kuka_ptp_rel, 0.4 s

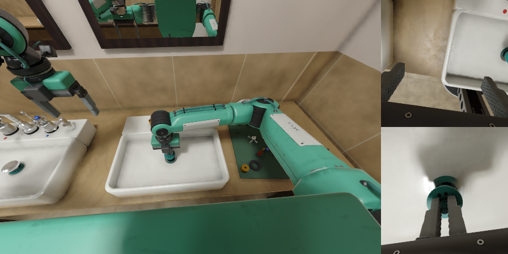R joints 74 10 -90 108 74 -92 98, 425 73 90, 0 0 -100, 0 -100 0, 10. L joints 102 68 -77 122 -73 108 -123, 446 334 351, 0 0 -100, 0 -100 0, 110. Torso joints 643. Base. Camera 131 -3 628, 63 -5 -77, -8 -100 0

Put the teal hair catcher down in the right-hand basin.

R: PTP_REL {A1 -0.01, A2 0.26, A3 0.01, A4 0.27, A5 -0.01, A6 0.00, A7 0.01}
R: GRIP(0.2)
